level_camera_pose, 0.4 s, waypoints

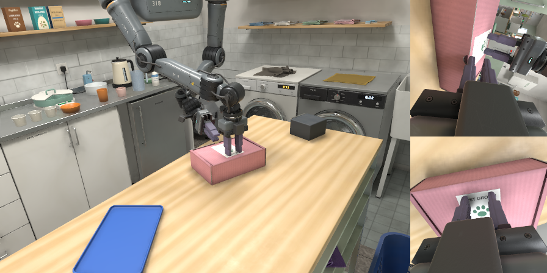R 75 471 940, 0 100 0, -87 0 -49, 34. L 13 462 1052, 45 34 -82, 16 -94 -29, 14. Base. Camera 559, -2 40 92, 100 6 0
R519618485500600500413500451034 L503615513545534418516406471014 B500500500

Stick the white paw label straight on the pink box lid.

R517616488500600501413500451034 L514610528545534418516406470036
